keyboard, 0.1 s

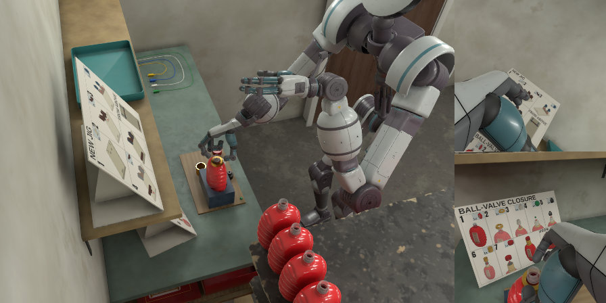R -8 1176 1057, -12 84 -53, -98 -1 20, 29, tips 24 24 134, 25 92 136, 9 55 81. L 107 804 1069, -91 14 39, 41 35 84, 119, tips 21 14 152, 30 -130 154, 6 -130 154. Base. Camera 2188, 2 73 68, 100 -3 0

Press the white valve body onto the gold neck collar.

R> z4 middle 0 0 3
